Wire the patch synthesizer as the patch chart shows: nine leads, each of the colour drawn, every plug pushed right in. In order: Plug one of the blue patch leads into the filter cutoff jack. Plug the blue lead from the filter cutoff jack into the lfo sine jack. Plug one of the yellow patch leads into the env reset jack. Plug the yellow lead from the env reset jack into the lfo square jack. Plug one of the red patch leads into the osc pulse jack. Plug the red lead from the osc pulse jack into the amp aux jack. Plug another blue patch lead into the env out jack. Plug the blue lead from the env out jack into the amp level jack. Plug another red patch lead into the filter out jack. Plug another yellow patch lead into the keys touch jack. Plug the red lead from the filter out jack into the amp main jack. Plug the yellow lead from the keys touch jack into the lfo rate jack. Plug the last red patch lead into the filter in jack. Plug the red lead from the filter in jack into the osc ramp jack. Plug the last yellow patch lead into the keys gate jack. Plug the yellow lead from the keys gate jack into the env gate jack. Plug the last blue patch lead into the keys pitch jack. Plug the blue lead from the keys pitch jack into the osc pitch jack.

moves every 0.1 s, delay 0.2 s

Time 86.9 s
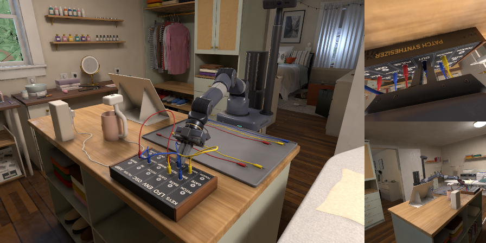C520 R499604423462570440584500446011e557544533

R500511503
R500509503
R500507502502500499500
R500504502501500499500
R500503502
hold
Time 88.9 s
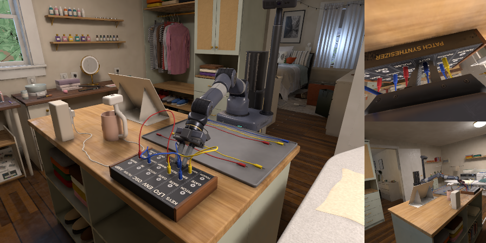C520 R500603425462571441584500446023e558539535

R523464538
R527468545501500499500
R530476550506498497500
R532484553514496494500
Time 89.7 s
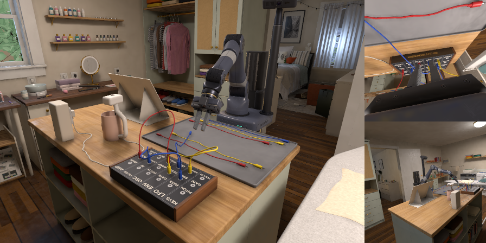C520 R521584460472585456587504451023e571502560

R522514556528494489500
R511514553527494489500
R497514551527494489500
R481514549527494488500
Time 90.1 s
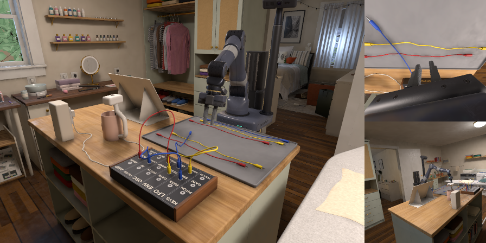C520 R532588484488599491592507462023e571500562

R469515546527494488500
R461516544528493489500
R463520539526494490500
R471528532523495491500
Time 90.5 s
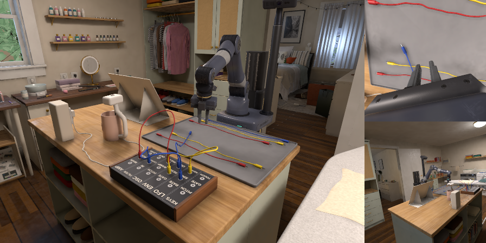C520 R523595505504596529596504473023e560511555

R482532524518496493500
R492529515510498497500
R498520508
R500510504
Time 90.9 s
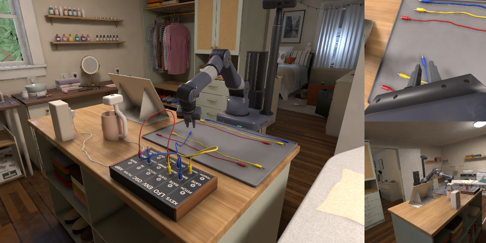C520 R512607517512582557598500480023e550526547

hold
hold
hold
hold
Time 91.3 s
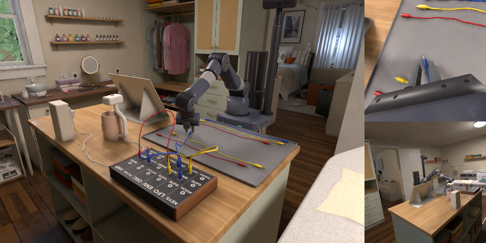C520 R512611518511581558598500480023e550526547

R501500504500499499500
R501502507
R500504506500499500500
R500505503
R500506501
R500506501
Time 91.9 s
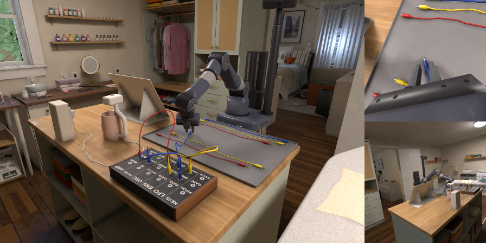C520 R512612520511581558598500482023e550526548

R500506501
R501504501
hold
hold
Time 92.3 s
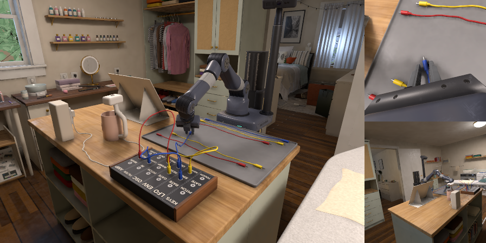C520 R512615520511581558598500482023e549527547

R500501501
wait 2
R500501501499500500478
hold
R501501501500500500500
R501501501
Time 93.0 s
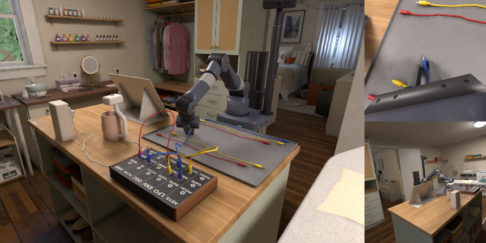C520 R512615520511581558598500482017e549527547

hold
hold
R500493500498500500500
R498478497496500501500
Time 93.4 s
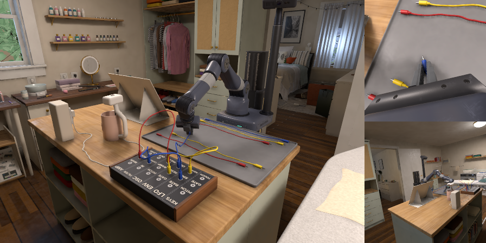C520 R512615520511581558598500482011e549527547

R494466494490501503500
R489463490481502506500
R483468485474503507500
R476475479471503508500
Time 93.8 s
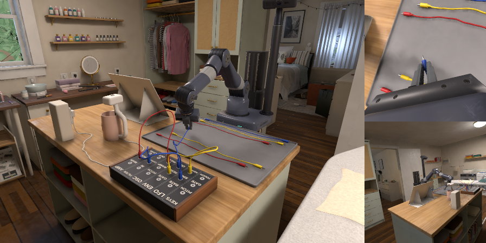C520 R509603517507589544598502480011e552517553

R470483474471503509500
R466487471471504509500
R463489469470503509500
R463491468470503509500
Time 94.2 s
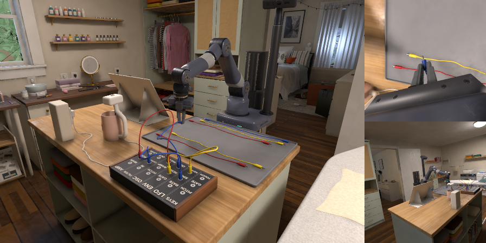C520 R497595505497600503596504474011e552508564

R463491467470503508500
R464492466470503508500
R466496464470503509500
R469501461470503509500
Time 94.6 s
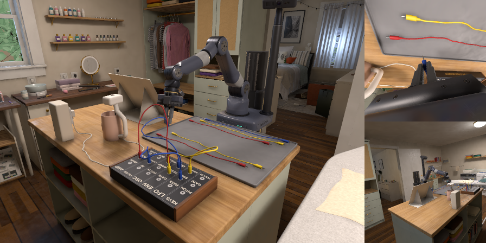C520 R481591491484591461595503468011e548507568

R472505456472503509500
R476508451475503508500
R486510446481502506500
R499510444
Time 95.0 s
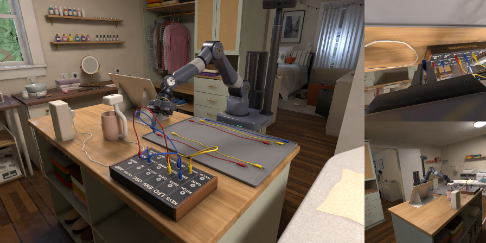C520 R468593472472566430593501463011e542516564

R508507449497500501500
R509506462
R507505477
R504502491
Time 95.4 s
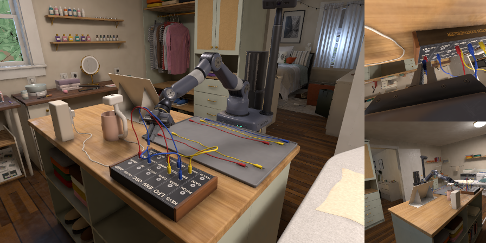C520 R469597451469559425593500462011e540529553

hold
hold
hold
hold
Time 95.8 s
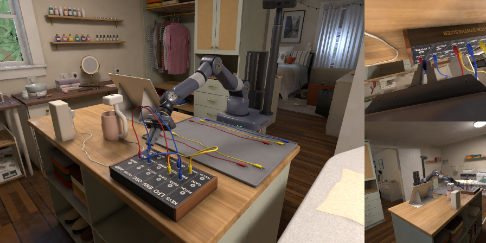C520 R470597449470559425593500462011e541530551

hold
hold
R500500501
R500502501
R499503502
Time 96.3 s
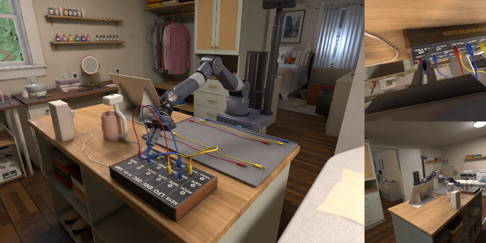C520 R470597449470559425593500462011e541530551

R499504502
R500505502
R501505501
R501504501
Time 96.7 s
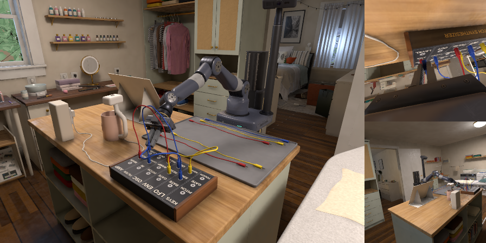C520 R469600449470559425593500462011e540531551

R500504501
R500506501
R500507501
R501509501501500499500
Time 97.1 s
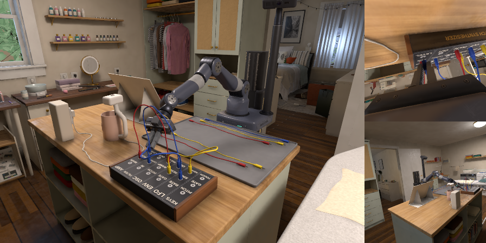C520 R470601449470558425593500462011e540532551

R501508502
R501510502502500499500
R501512502
R501514502
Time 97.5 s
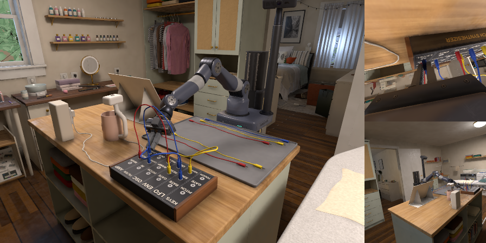C520 R469602449470558425593500462011e540533551

R501515502
hold
R501510502
R501508502
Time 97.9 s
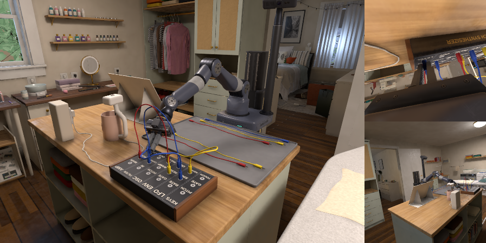C520 R470603449469558425593500462011e539533550

R501506501502500499500
R500504501
R500502501501500500500
hold
hold
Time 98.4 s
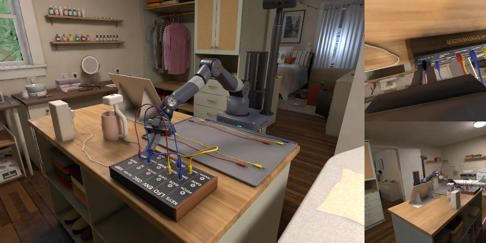C520 R469603449470559425593500462011e540533550

hold
hold
hold
R500499501500500500500
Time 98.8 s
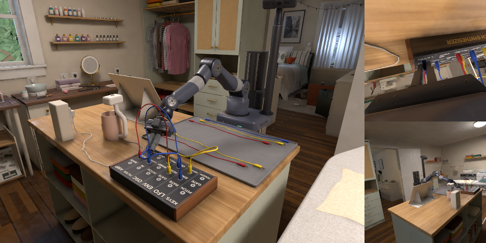C520 R470603449469559425593500462011e540533550

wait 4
R500499501500500500512
R500500501
R500501501
hold
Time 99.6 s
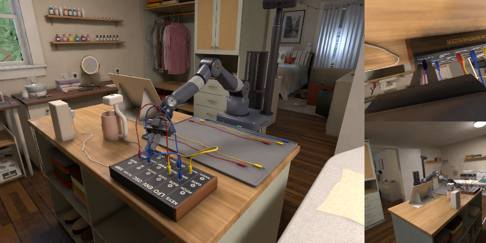C520 R469603449470559425593500462023e540533550

R503495506
R507486516
R512476529
R516469540
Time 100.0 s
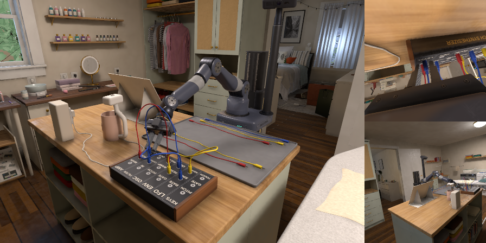C520 R471601452469559425593500462023e541529552

R519469548500502497500
R522475553502506491500
R527482552504510485500
R532489547505514479500
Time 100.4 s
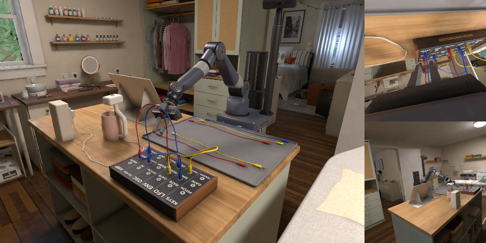C520 R479589471470561427591495458023e548509566

R540497535506516475500
R550503521507516474500
R559505510507517474500
R564507505507518473500
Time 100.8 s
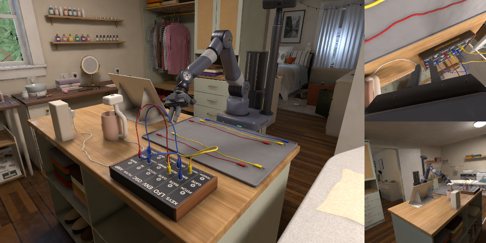C520 R496587486478575438573471439023e559497575

R567507504507519472500
R568507504507519471500
R569507503507519471500
R569507503507519470500
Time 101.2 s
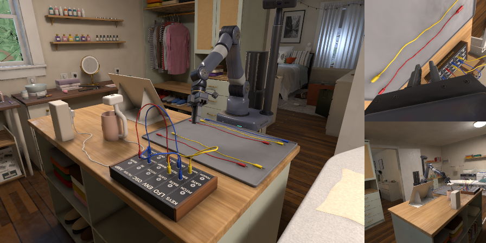C520 R524590488495586449538455419023e569493576

R569507503507519470500
R570506503507519470500
R569506503506519470500
R569507503506519470500
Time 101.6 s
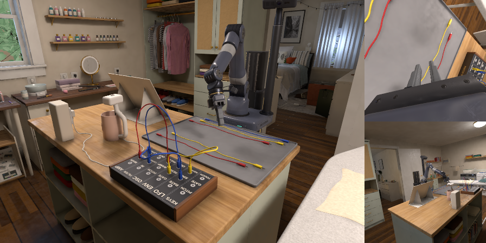C520 R554593489519588456493456410023e575491576

R568507502507519470500
R568507502507519469500
R563513503506519470500
R551524503506517473500
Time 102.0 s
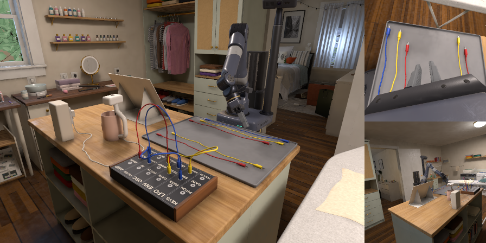C520 R583596490543578455452477416023e580491574

R535530502505513480500
R519529502502507489500
R509521502500503496500
R503510502
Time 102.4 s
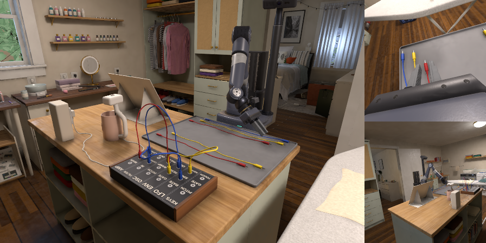C520 R600607491554567450433499426023e581496564

hold
hold
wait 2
R500501498
R500503495500499500500
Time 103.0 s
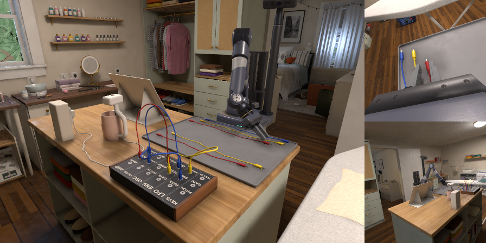C520 R600610491554567449432500427023e581497562

R500504496
R500504499
R500506501
R499507501
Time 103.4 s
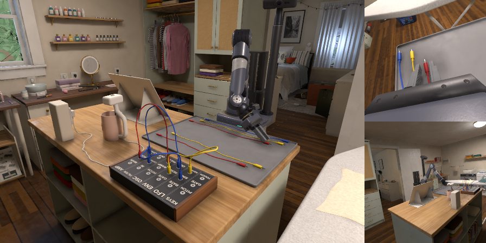C520 R601612490555567450433500426023e580499560

R499506501
R500504501
hold
hold
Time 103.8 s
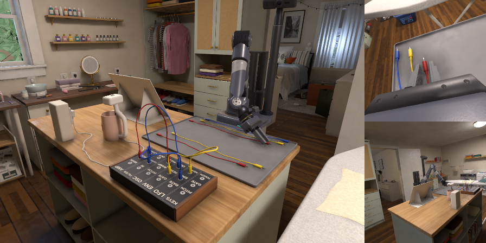C520 R600614490555567450433500426023e580500558

hold
hold
hold
R500501501500500500477
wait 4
